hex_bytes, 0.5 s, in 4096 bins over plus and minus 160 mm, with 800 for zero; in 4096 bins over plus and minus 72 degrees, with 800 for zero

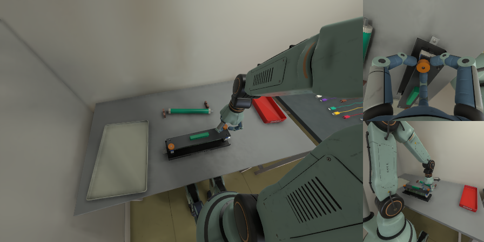R 209 507 304, -1 100 0, 13 0 -99, 31, tips 0 -23 132, 20 12 133, -21 12 133. Base. Head -14 56. Camera 591, 0 83 56, 100 0 0

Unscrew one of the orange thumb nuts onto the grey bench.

7F48007F88007FF782DBC8008487E97947B77D48657CC7DB800800800800800
